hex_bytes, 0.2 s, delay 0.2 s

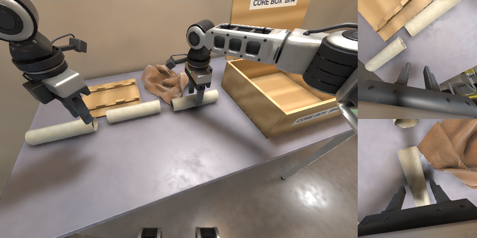R 59 356 425, 0 100 0, -30 0 95, 63. L -238 265 246, 0 100 0, 87 0 -50, 33. Base. Head 0 49. Camera 398, 0 75 66, 100 0 0

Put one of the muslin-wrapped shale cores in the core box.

80180181D8008008006DA7ED7EE7FE7FB7FC7DAB27800800800800800
